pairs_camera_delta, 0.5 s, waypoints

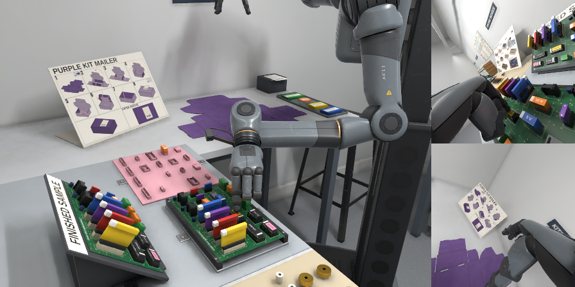R 64 -499 1378, 0 91 41, -96 -11 26, 96, tips 17 -13 122, 29 106 123, 6 107 125, -18 107 121. L 51 134 779, -2 100 0, 0 0 100, 0, tips 23 -43 81, 23 -47 124, 6 -44 75, -13 -40 67. Base. Camera 1342, 0 -91 -41

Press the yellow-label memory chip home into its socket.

R: position x=-1 y=+0 z=+1 | L: position x=+0 y=+13 z=+6 rotation rx=-0.4 ry=-0.4 rz=+0.4 thumb thumb_x=+0 thumb_y=-1 thumb_z=+0 index index_x=+0 index_y=-1 index_z=+0 middle middle_x=+0 middle_y=+0 middle_z=+0 ring ring_x=+0 ring_y=+0 ring_z=+0 | base forward=+0 left=+0 turn_left=+0.0
